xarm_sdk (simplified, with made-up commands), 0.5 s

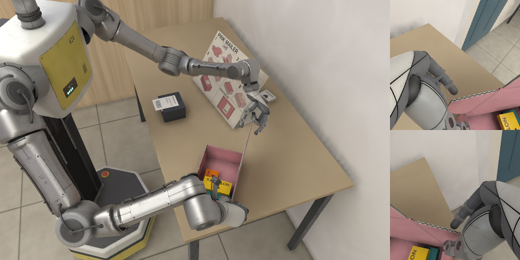R 720 -215 993, -16 69 -71, 95 -10 -31, 11, tips 15 31 134, 17 70 136, 6 46 80, -11 44 71. L 747 121 991, -27 -65 -71, -95 6 31, 32, tips 13 -15 134, 17 -79 136, 7 -47 80, -11 -43 71. Base. Camera 706 -698 1884, -14 64 -75, 98 22 0
right.set_servo_cartesian([719.7, -214.9, 992.7, -156.3, -39.3, 68.4])
right.set_gripper_position(88)
right.move_thumb(15.4, 31.2, 134.3)
right.move_index(16.9, 69.8, 135.7)
right.move_middle(6.3, 46.5, 79.9)
right.move_ring(-10.8, 43.5, 71.0)
left.set_servo_cartesian([747.4, 120.6, 990.7, 156.1, -39.3, -77.9])
left.set_gripper_position(262)
left.move_thumb(12.8, -15.1, 133.9)
left.move_index(16.6, -79.3, 135.9)
left.move_middle(6.9, -47.2, 80.1)
left.move_ring(-10.6, -43.3, 71.4)
base.move(0.0, 0.0, 0.0)

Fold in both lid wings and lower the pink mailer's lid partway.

right.set_servo_cartesian([719.3, -212.0, 989.6, -156.3, -39.3, 68.5])
right.set_gripper_position(3)
right.move_thumb(17.0, 39.0, 134.3)
right.move_index(18.0, 58.3, 135.9)
right.move_middle(6.2, 47.1, 79.6)
right.move_ring(-10.7, 43.5, 71.1)
left.set_servo_cartesian([746.2, 118.5, 987.4, 156.1, -39.4, -77.8])
left.set_gripper_position(169)
left.move_thumb(14.3, -22.7, 133.9)
left.move_index(16.7, -69.3, 135.4)
left.move_middle(6.9, -46.7, 79.7)
left.move_ring(-10.5, -43.2, 71.5)
base.move(0.1, 0.0, 0.0)
